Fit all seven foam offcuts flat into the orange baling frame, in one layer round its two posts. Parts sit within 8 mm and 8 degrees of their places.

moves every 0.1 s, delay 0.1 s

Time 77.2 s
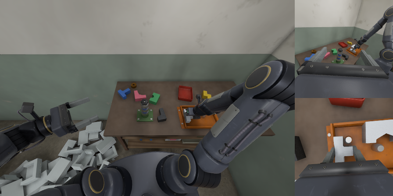C551 R573667346495594535600504503057e572541292 L442588309580513559560490421110e427534220

hold
hold
R500499500500499500514
hold
R500500500500500500500
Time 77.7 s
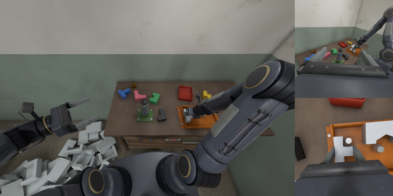C551 R573667347495594534600504503057e572541293 L442588309580513559560490421110e427534220

R500500499
hold
hold
R500496499
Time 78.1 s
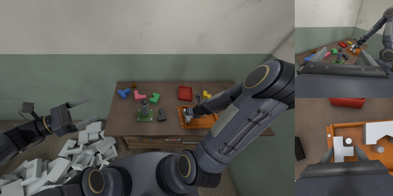C551 R573667347495594534600504503071e572541293 L442588309580513559560490421110e427534220

R500492499
R496484499501500500483
R490475500502499500500
R478472500504497500500
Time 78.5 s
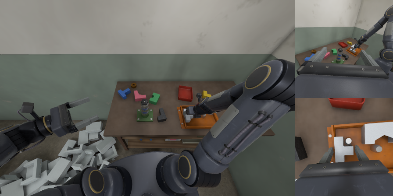C551 R572663347495594535600504503071e570539290 L442588309580513559560490421110e427534219

R462476501506495500500
R450483501508495499500
R444489502509494499500
R442493502510493500500
